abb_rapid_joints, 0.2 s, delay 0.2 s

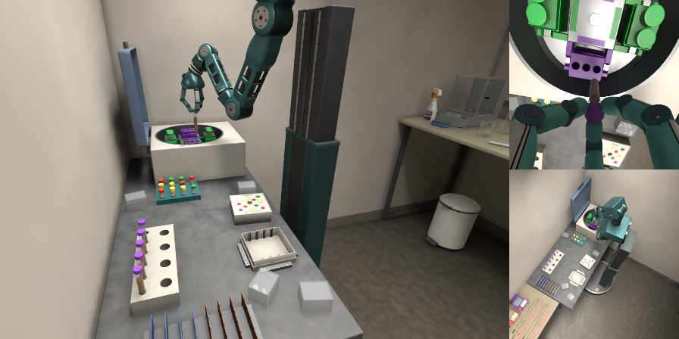R joints 67 20 124 28 -110 155, 278 -335 327, 1 0 -100, -91 41 0, 15, tips 0 -16 152, 15 8 152, -13 7 152. Torso joints 820. Base. Camera 526 893 610, -37 -83 -42, -92 40 3
MoveAbsJ [66.5,20.2,123.8,27.7,-109.8,155.4], vmax, fine, tool0;
g_MoveTo 15.4;
Set_thumb [0.0,-16.2,151.9];
Set_index [14.6,8.4,151.9];
Set_middle [-12.9,7.5,152.1];
Set_torso [819.7];
Set_base [0.0,0.0,0.0];

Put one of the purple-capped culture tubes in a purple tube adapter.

MoveAbsJ [67.6,18.2,121.1,26.8,-105.5,152.7], vmax, fine, tool0;
g_MoveTo 0.6;
Set_thumb [0.0,-9.0,148.8];
Set_index [4.9,2.9,146.8];
Set_middle [-3.2,1.9,146.7];
